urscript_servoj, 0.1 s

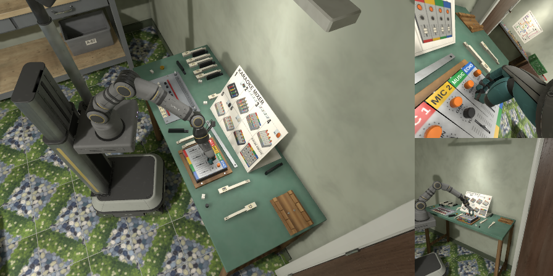R joints 7 34 -8 91 -41 39 83, 548 -200 64, 0 0 -100, 39 -92 0, 7, tips 12 29 104, 20 46 105, 5 50 105. Torso joints 502. Base. Camera 497 -791 1247, 3 51 -86, 100 -5 1
servoj([0.1286, 0.5951, -0.1476, 1.5878, -0.7147, 0.6825, 1.4414])
rq_move(233)
set_thumb([0.012, 0.029, 0.104])
set_index([0.020, 0.046, 0.105])
set_middle([0.005, 0.050, 0.105])
set_torso([0.502])
set_base([0.000, 0.000, 0.0000])

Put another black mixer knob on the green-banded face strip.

servoj([0.1273, 0.5971, -0.1486, 1.5892, -0.7161, 0.6799, 1.4448])
rq_move(231)
set_thumb([0.011, 0.028, 0.104])
set_index([0.020, 0.047, 0.105])
set_middle([0.005, 0.051, 0.105])
